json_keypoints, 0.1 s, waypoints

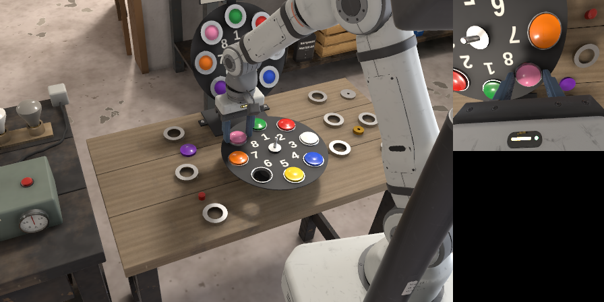R 496 243 91, 0 0 -100, -23 97 0, 52. Camera -356 446 847, 72 -15 -68, -18 -98 2
{"arm": {"points": [496.2, 242.9, 210.9, 504.4, 208.1, 90.8, 487.9, 278.2, 90.9]}}

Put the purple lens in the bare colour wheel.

{"arm": {"points": [494.3, 245.9, 214.9, 504.1, 211.6, 94.8, 487.4, 281.6, 95.0]}}
